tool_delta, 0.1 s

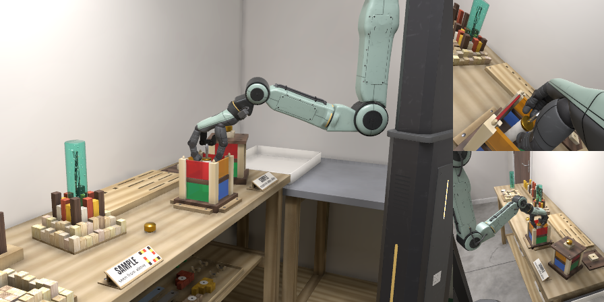R -58 344 1461, -12 99 4, -96 -13 26, 38, tips 19 27 149, 31 85 150, 8 85 150, -13 48 80. Base. Camera 467, 0 21 98, 100 -1 0

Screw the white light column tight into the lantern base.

R500500500500504475501t500500500i500500500m500500500r500500499 B500500500
